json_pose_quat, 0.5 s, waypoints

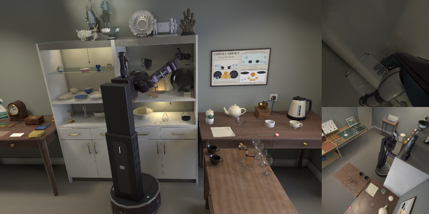R 737 -369 1471, 95 28 -13, 28 -96 -2, 56, tips 14 6 106, 17 78 107, 4 72 106, -10 73 102, -23 74 92. Base. Camera -1574 -1020 1790, 86 37 -35, 37 -93 -6
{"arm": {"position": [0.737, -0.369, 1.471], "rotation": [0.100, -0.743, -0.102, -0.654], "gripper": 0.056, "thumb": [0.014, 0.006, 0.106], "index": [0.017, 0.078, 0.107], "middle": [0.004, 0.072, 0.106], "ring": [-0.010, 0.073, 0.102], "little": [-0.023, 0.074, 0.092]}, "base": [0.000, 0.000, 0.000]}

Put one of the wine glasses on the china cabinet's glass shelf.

{"arm": {"position": [0.737, -0.371, 1.470], "rotation": [0.100, -0.744, -0.101, -0.653], "gripper": 0.072, "thumb": [0.014, -0.005, 0.105], "index": [0.018, 0.087, 0.104], "middle": [0.003, 0.087, 0.105], "ring": [-0.010, 0.086, 0.102], "little": [-0.023, 0.084, 0.088]}}
